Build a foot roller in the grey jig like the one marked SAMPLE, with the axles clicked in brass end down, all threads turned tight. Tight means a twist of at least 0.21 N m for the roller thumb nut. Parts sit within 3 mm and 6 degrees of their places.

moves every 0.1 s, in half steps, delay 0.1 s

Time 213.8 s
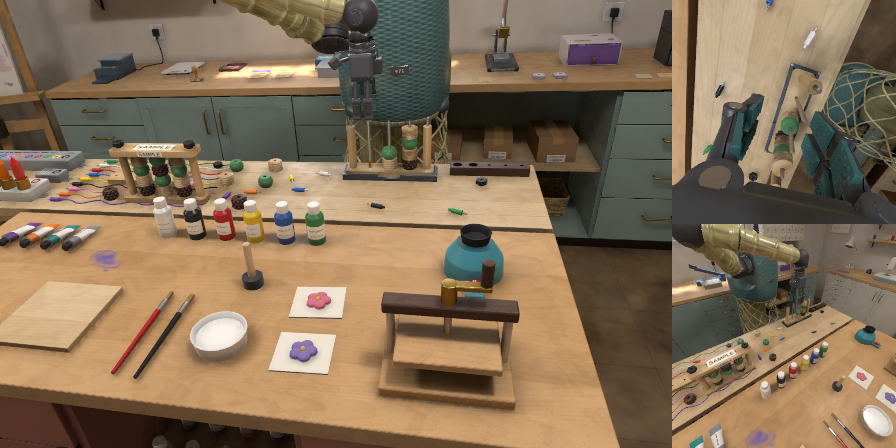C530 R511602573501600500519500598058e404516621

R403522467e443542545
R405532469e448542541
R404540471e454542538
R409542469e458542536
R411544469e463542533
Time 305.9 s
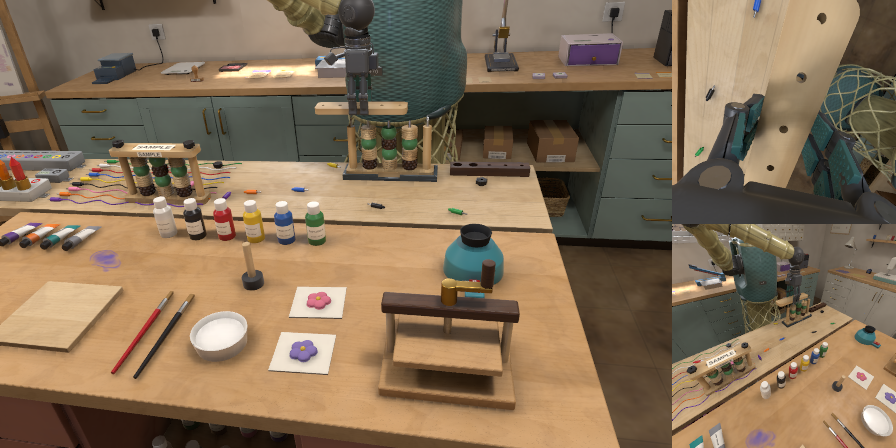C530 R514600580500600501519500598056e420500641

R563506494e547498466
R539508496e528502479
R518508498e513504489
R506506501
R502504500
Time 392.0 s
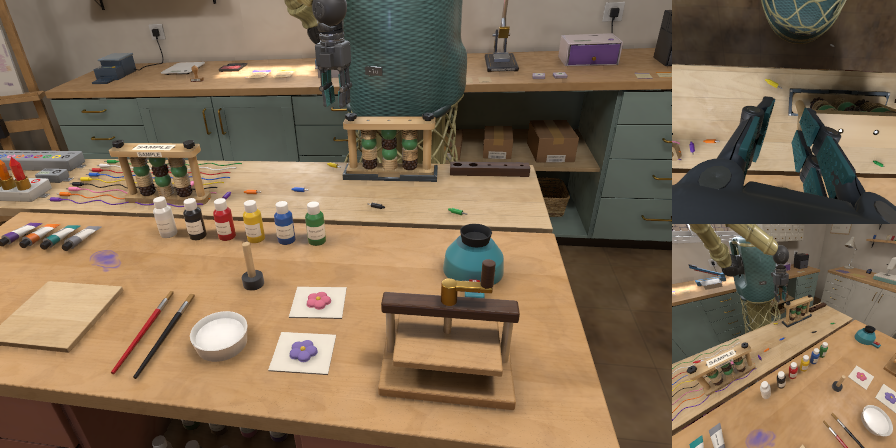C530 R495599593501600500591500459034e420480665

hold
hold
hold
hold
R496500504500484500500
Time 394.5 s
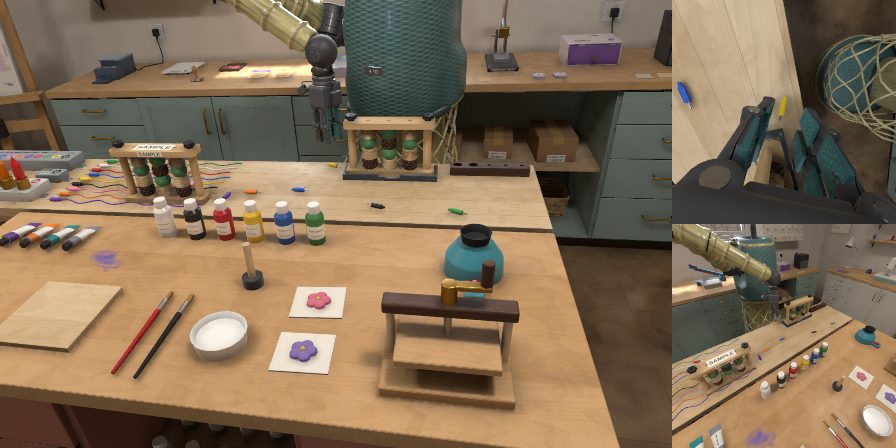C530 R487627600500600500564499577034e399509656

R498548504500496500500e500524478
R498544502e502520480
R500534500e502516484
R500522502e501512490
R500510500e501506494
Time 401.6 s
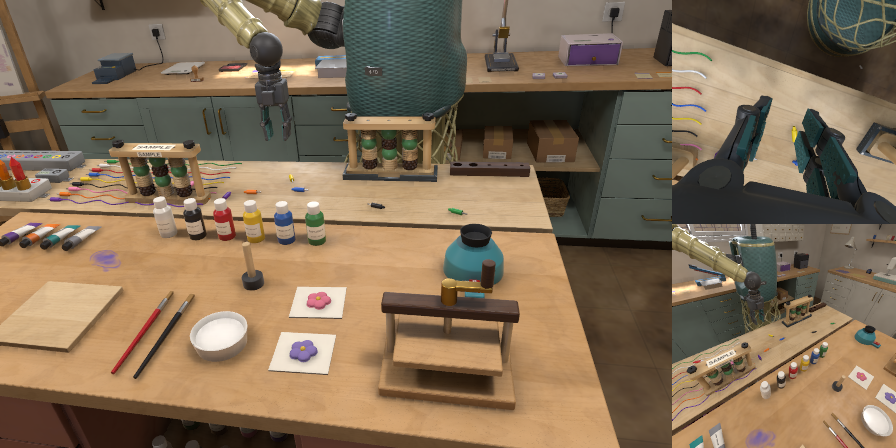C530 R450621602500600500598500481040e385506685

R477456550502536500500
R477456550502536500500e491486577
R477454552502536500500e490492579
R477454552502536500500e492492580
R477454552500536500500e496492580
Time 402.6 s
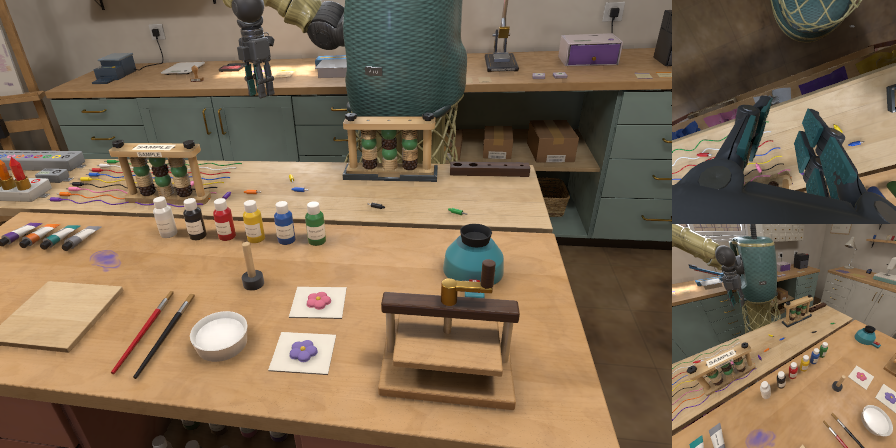C530 R438598629501600499566499425040e381502728

R497492508502506500500
hold
hold
hold
hold
B500500503
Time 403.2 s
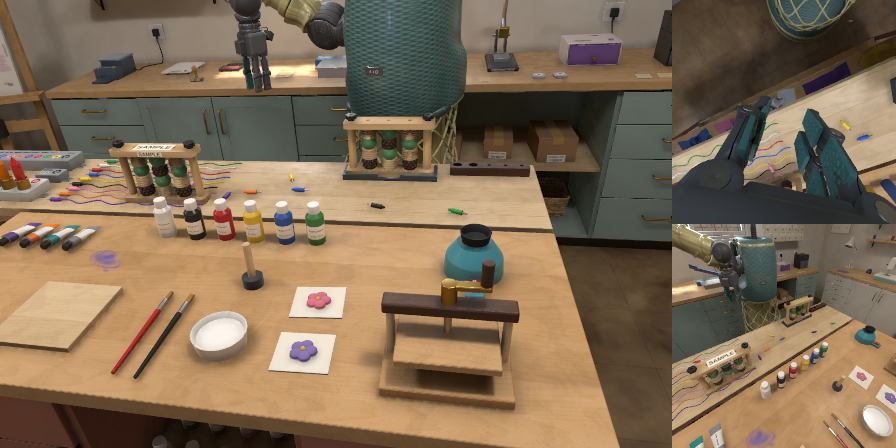C530 R437595632500600500560500420040e381502732

B500500508
B500500515
B500500521
B500500526
B500500532
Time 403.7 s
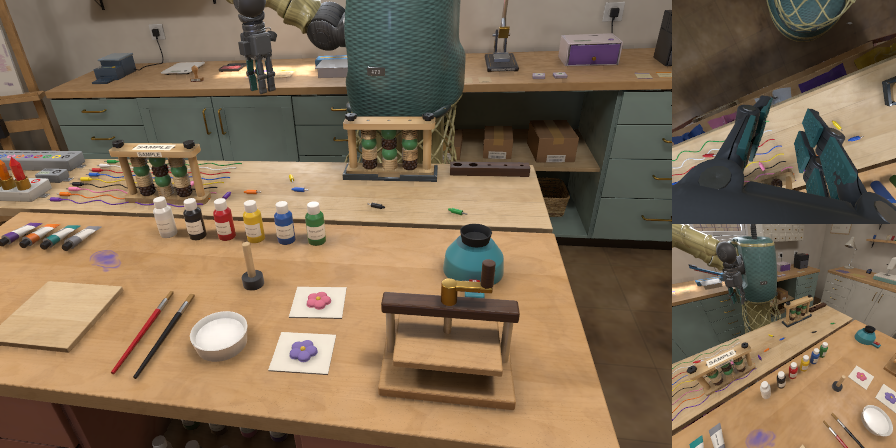C530 R441595626500600500564500423040e380502726

B500500538
R502500498 B500500543
B500500548
B500500553
B500500558
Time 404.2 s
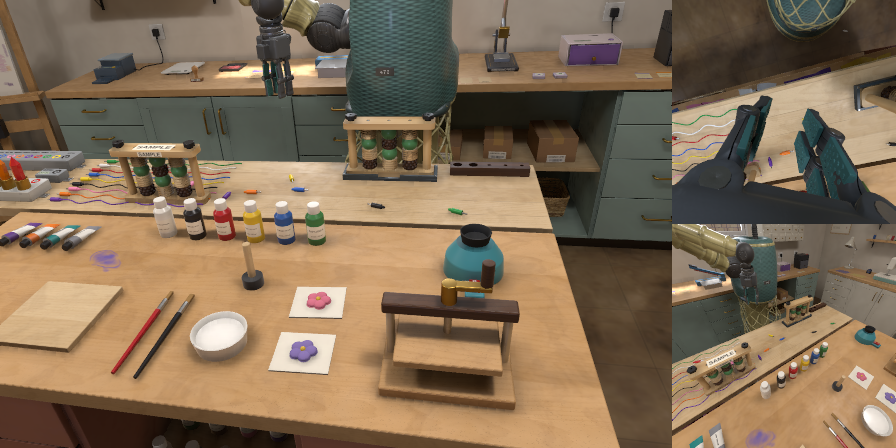C530 R456595611500600500576500434040e381502701

B500500562
B500500566
R504498498 B500500570
B500500573
B500500576
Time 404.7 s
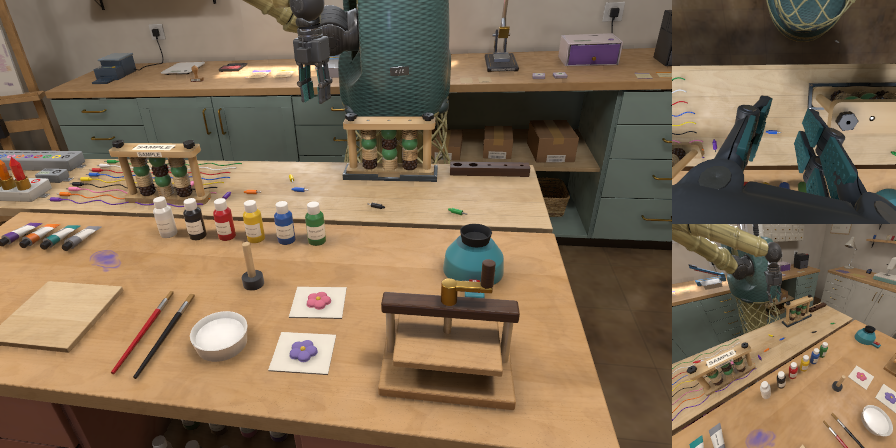C530 R485595591500600500589500455040e389502661

B500500579
B500500581
B500500583
B500500585
B500500586
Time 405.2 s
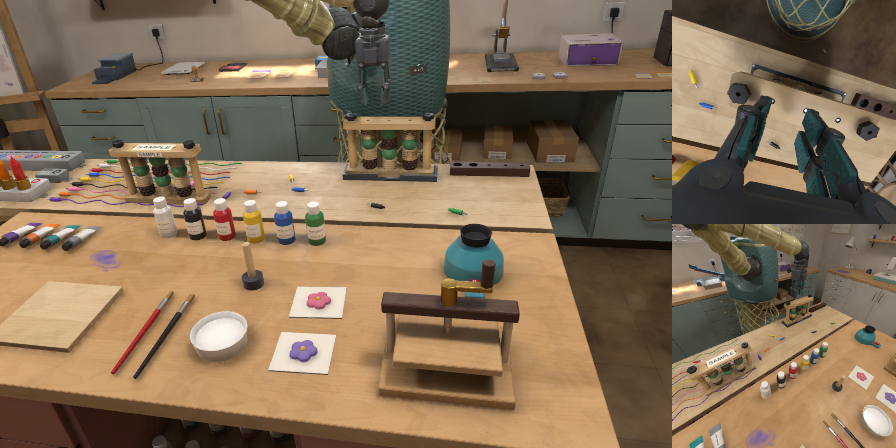C530 R525595579500600500599500484040e412502617

B500500585
B500500586
B500500586
B500500585
B500500583
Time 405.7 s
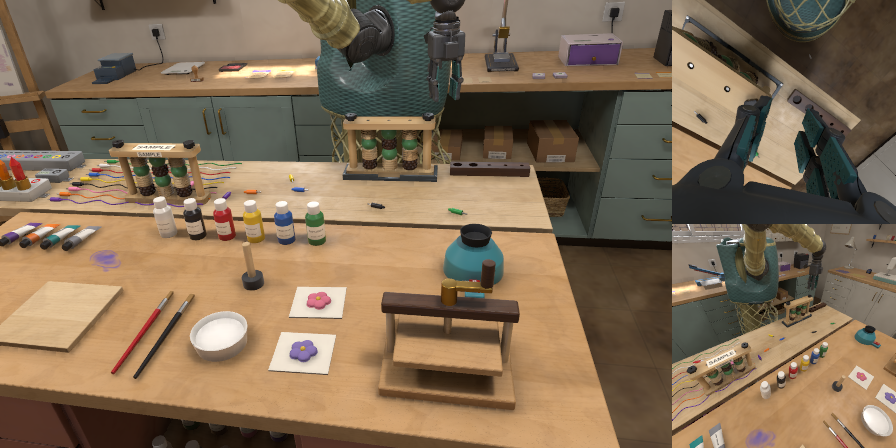C530 R570595579500600500599500516040e451502579

B500500582
R500500502 B500500580
B500500578
B500500575
B500500572
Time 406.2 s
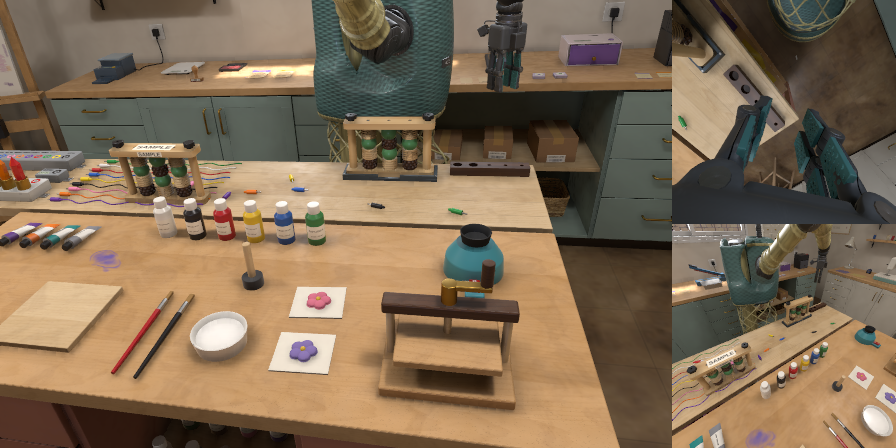C530 R610595592500600500589500545040e496502556

B500500569
B500500565
B500500560
B500500556
B500500551
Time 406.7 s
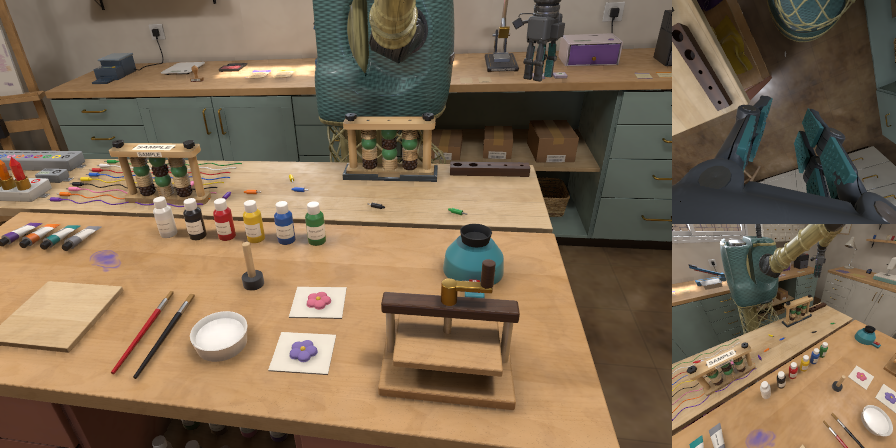C530 R638595611500600500576500565040e538502549

B500500546
R498500500 B500500541
B500500536
B500500530
R500498500 B500500524
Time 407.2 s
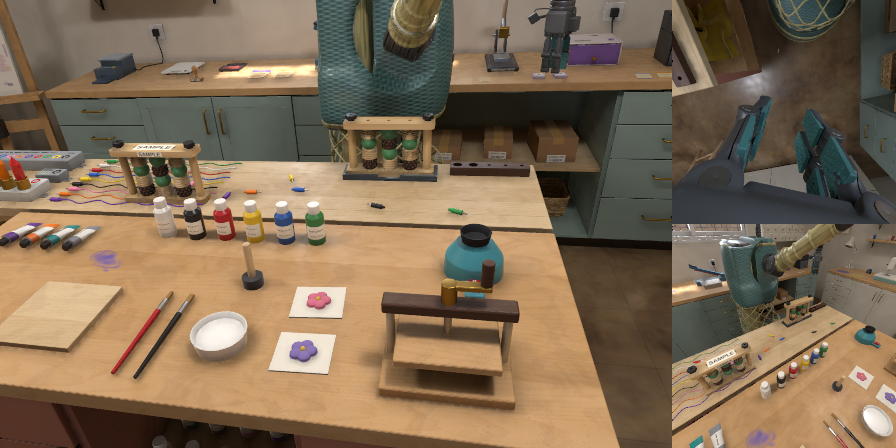C530 R653595626500600500564500577040e566502549

B500500518
R498500500 B500500512
R498500500 B500500506
B495500502
B483500500
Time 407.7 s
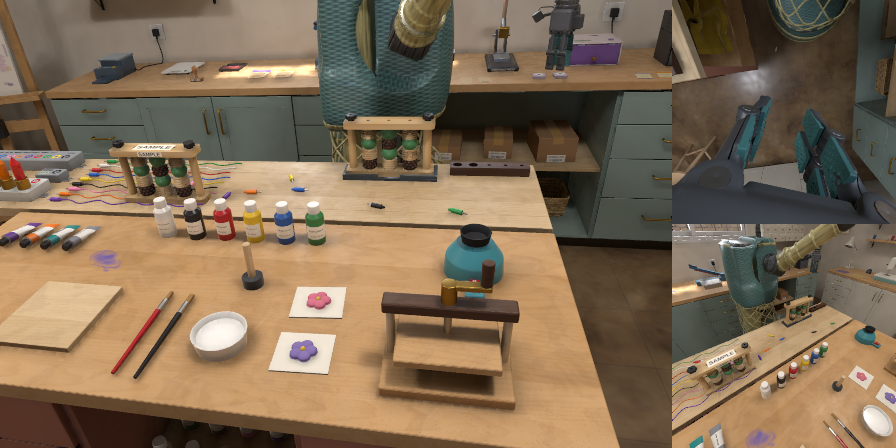C530 R657595632500600500560500580040e576502551

B468500499
B456500499
B448500500
B445500500
B448500500
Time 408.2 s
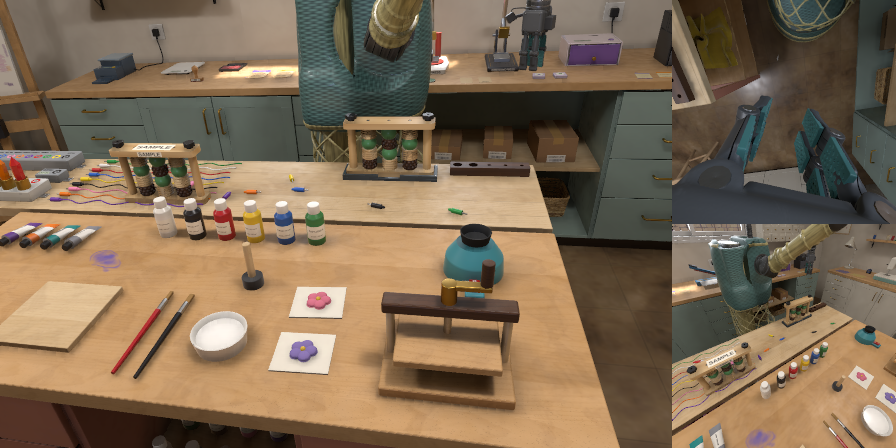C530 R636595635500600500560500580040e557502554

B457500499
B470500499
B485500500
hold
hold
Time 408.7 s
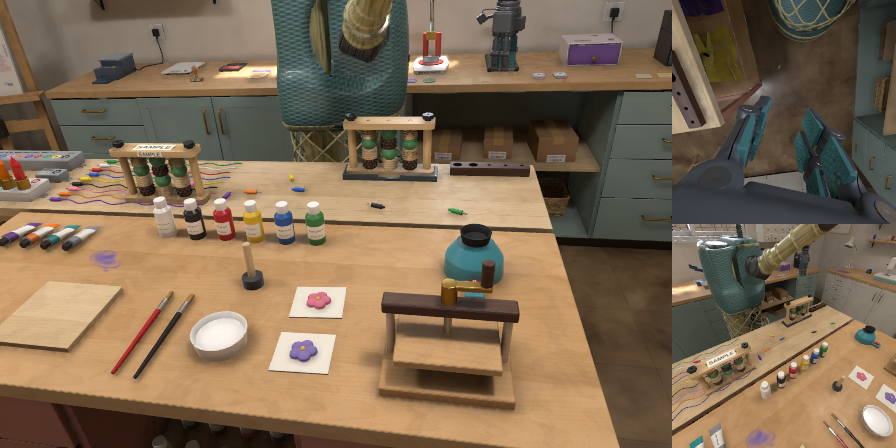C530 R619595638501600500561500580040e538502557

hold
hold
hold
hold
hold
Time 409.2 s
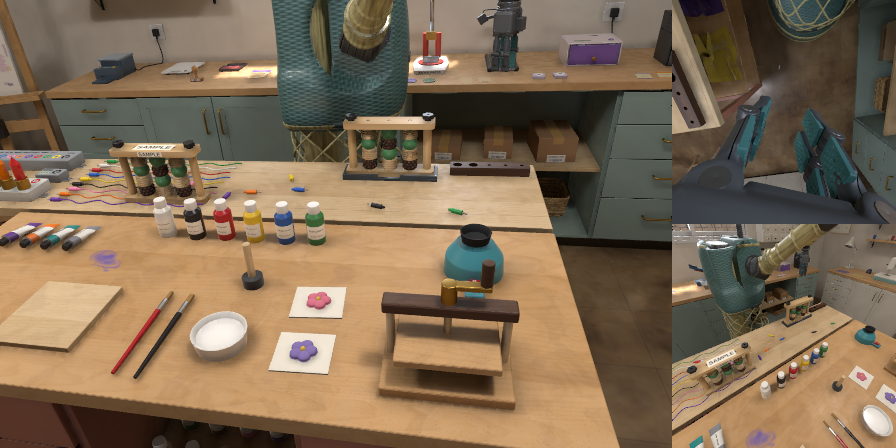C530 R620595638500600500561500580040e538502557

hold
hold
R500502502
R502506504502500502500
R501512508504498504500
R503518512506498505500e517494508
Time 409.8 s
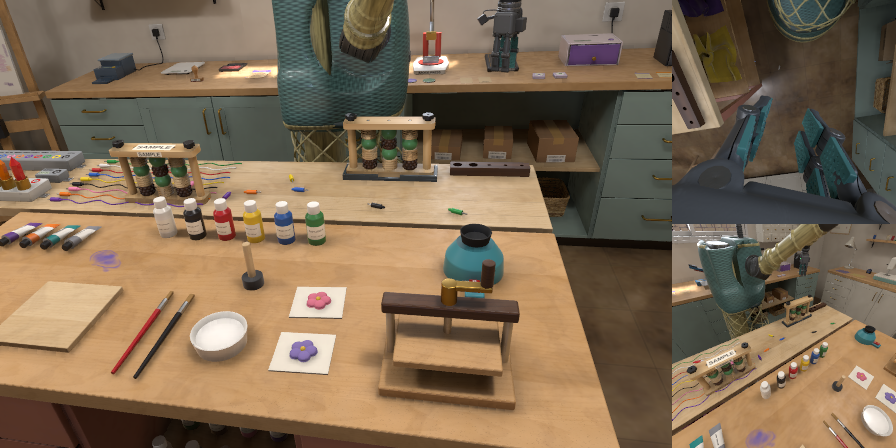C530 R620596639499600501560500580040e539502558

R504526516507496507500e523490512
R504532520509496509500e529492513
R506538525511496509500e535494513
R507544527515496509500e543494516
R507550529515496511500e549494517
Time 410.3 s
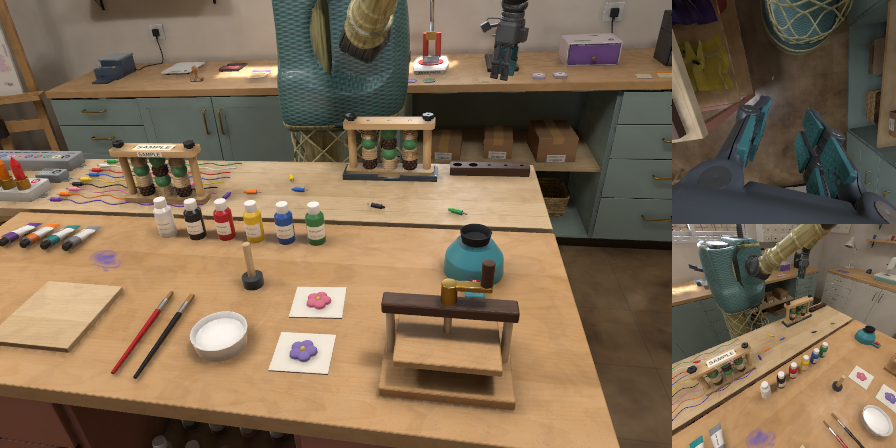C530 R621604643492599508558498581040e546500561

R507556531517498512500e554498519
R509560533517500512500e558498524
R511566533517500510500e564500526
R511572533517500510500e572506529
R511578533517502508500e573508531
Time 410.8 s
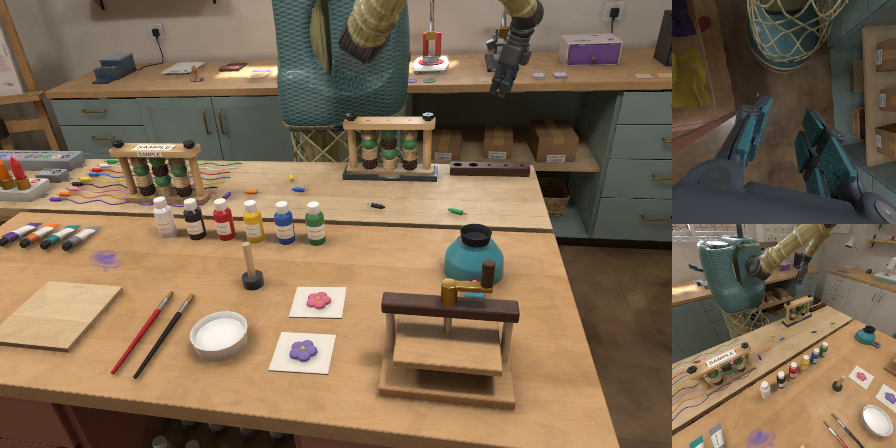C530 R623619652481596523557492582040e562499567

R513582531518504506500e577514534
R513588527516506506500e579518536
R516592526514508503500e583524540
R514598521512508501500e584528542
R513602515508508499500e584532544
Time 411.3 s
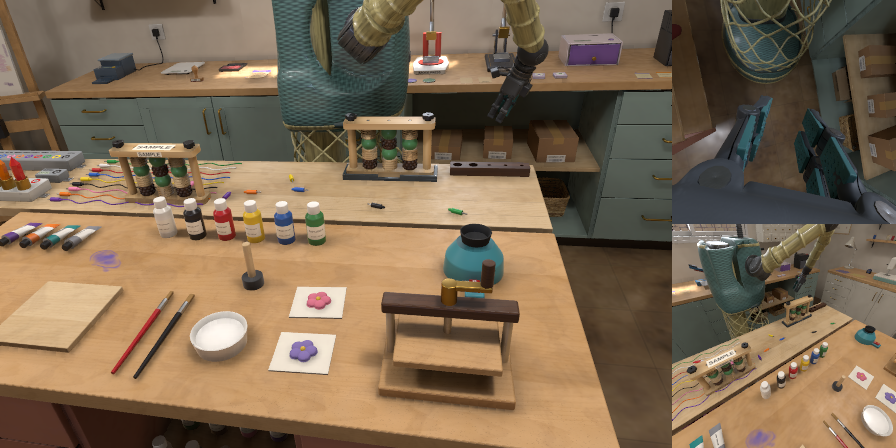C530 R627642660476590537561484578040e584504577

R511608509504508496500e584540546
R510612503500510496500e584544550
R508612497499508494500e581548552
R505612492495508493500e577552554
R501614486491506491500e575556555
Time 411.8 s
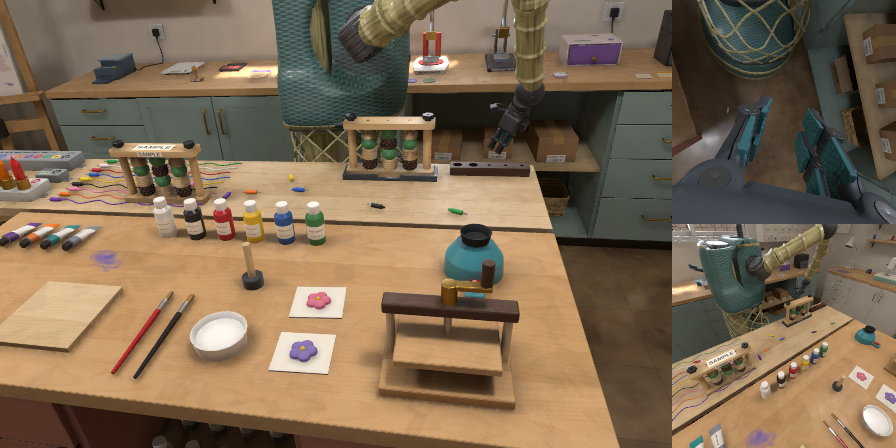C530 R630672662480589542566480572040e607515590

R498612482489504491500e571560557
R496608476485504491500e565560556
R493604473483502490500e561562558
R489598469483498490500e555562555
R487592467481496490500
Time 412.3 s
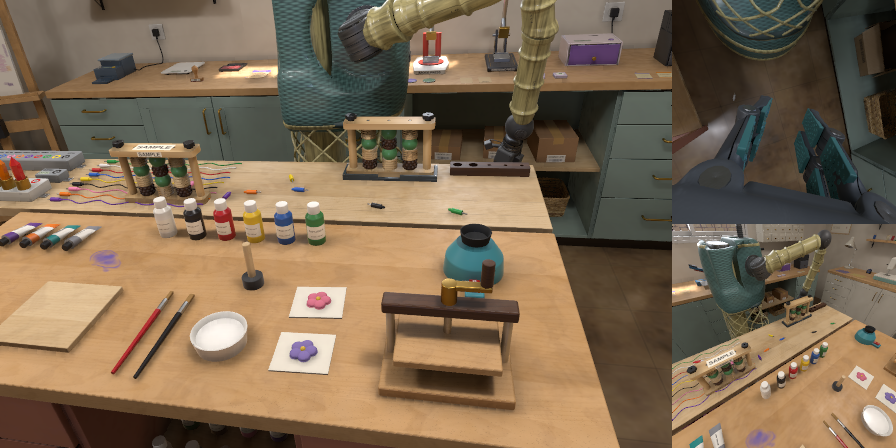C530 R629699657488593534568483572040e625532604

R487584467481496490500
R485576468481496492500
R485568468481494492500e533554549
R485560470483494492500
R485552470482494494500
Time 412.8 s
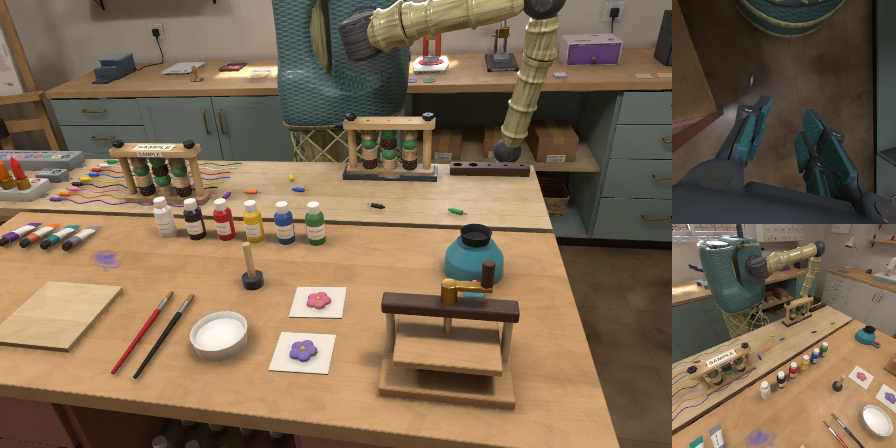C530 R625724647495598516563490577040e636549618

R486546475484494494500
R490538481486494495500e515538530
R492530483488494497500
R493522485490496497500
R495516489494496497500
